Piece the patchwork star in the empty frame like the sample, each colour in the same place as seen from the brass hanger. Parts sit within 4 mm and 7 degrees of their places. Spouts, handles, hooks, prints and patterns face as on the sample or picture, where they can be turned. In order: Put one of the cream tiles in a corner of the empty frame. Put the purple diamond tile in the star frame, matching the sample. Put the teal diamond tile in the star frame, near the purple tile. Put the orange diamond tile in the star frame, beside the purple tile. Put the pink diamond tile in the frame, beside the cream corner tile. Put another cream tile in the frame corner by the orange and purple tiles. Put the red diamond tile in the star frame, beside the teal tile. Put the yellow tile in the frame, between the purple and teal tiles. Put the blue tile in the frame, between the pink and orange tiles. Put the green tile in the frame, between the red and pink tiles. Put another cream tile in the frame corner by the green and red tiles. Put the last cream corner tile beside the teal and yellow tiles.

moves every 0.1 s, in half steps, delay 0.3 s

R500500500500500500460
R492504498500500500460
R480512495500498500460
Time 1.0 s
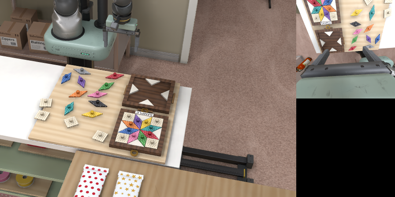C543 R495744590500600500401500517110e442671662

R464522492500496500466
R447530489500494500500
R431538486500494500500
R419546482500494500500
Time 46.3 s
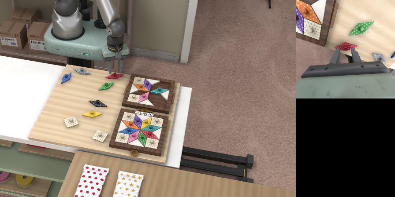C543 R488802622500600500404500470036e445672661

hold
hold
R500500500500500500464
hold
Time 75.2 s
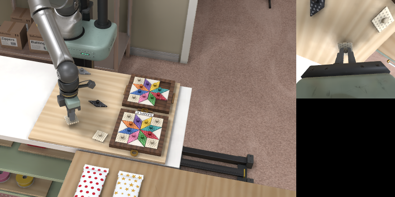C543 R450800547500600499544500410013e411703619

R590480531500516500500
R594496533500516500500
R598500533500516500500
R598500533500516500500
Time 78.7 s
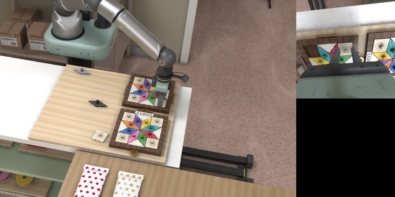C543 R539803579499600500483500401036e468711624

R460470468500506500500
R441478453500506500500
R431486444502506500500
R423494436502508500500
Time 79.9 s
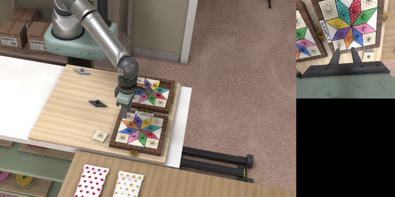C543 R501794548500600500470500405036e448709616

R441520453500506502500
R460520466498506502500
R475520479498506500500
R487510491
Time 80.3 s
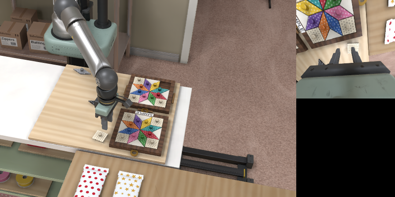C543 R484797534500600501466501406036e441716611

hold
R502500500
hold
R500502500
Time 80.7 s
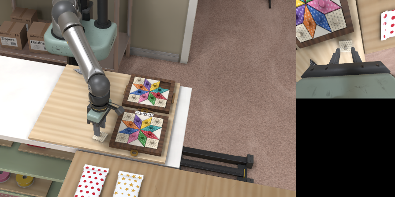C543 R479800530500600500463500407036e439720608

R502514500
R500526500
R500526500
R500520500
hold
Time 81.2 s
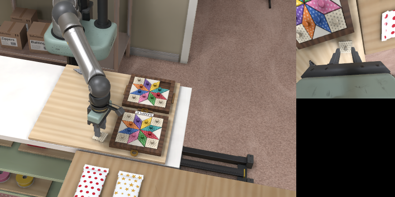C543 R480802530500600500463500407036e439720608

R500504500
R500500500500500500464
hold
hold
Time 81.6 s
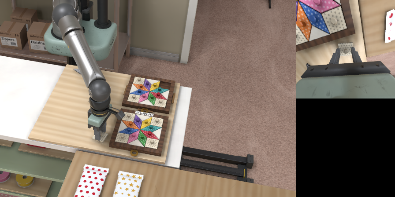C543 R480806530500600500463500407036e440722607

hold
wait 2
R500482500500506500500
R502462504500512500500
R515454519500520500500
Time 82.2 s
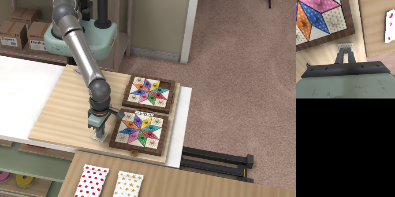C543 R480806530500600500463500407013e440722607

R528456535500530500500
R543460552500534500500
R556466565500534500500e516448535
R564480577500532500500
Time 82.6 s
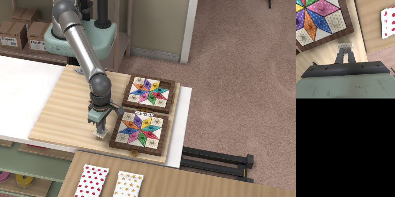C543 R481799532500600500454500411013e440718609

R568494583502532500500
R571500584502534500500
R570500582500534500500
R570498582500534500500
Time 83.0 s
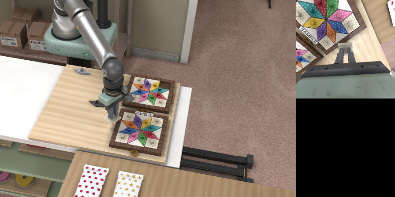C543 R493793546500600499433500426013e444706617

R570500582502534500500
R568500583502534500500
R568500583500534500500
R571500584500534500500
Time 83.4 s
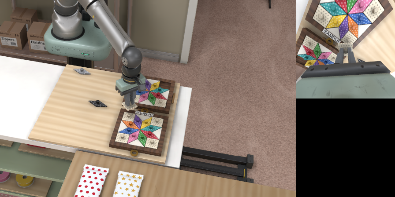C543 R509792565500600500416500446013e452698626

R571500584500532500500
R570500582500532500500
R568502581500534498500
R560508571500534498500
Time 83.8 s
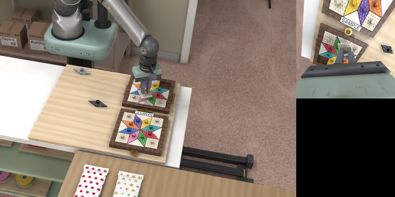C543 R524793583500600500405500470013e461694635

R547514558500534500500
R534522540502532500500
R521526525502528500500
R511526511500518500500
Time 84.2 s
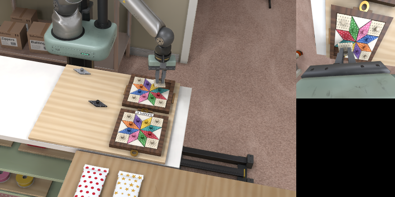C543 R539793601500600500400500496013e471693643

R504522504500508500500
R500512500
R498504500
hold
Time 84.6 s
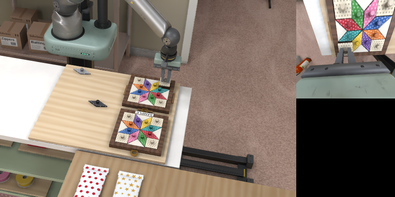C543 R544799607500600500401500516013e476695646

hold
R500506500498500500500
R500512500
R500514500
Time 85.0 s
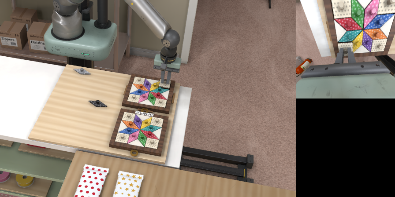C543 R544800607500600501401500517013e477695646

R500512500500500500523
R500508500
hold
R500500500
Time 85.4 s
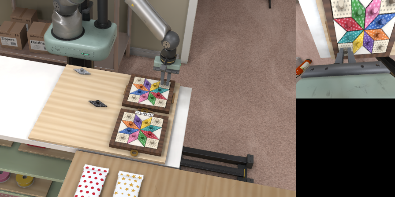C543 R544803607500600500401500517013e477696646

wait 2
R500482500
R498462500500500500540
R492436494500500500540
R481420489500500500540
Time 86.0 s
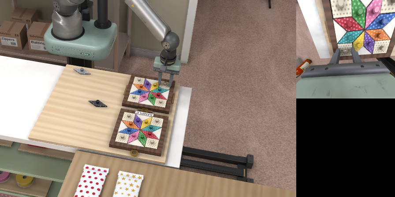C543 R544803607500600500401500517036e478696645

R471410484500500500534e454462510
R465410480
R465426480
R473448485
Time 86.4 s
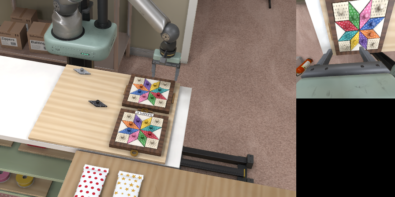C543 R542790606500600499401500517089e473691648

R485474491500500500500
R496492496
hold
hold
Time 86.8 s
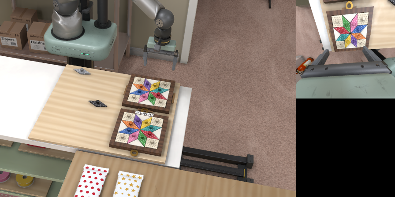C543 R535774602500600500401500517110e464684650

hold
hold
hold
hold
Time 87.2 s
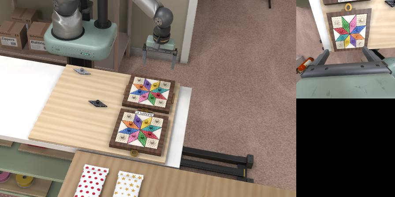C543 R535773602500600499401500517110e464684650

hold
hold
hold
hold
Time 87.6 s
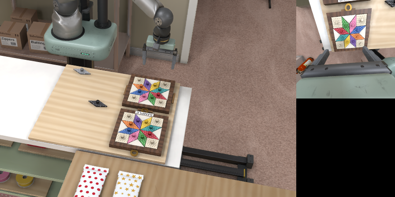C543 R535773602500600499401500517110e464684650

hold
hold
hold
hold
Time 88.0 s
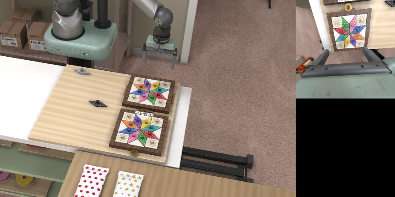C543 R535773602500600499401500517110e464684650

done
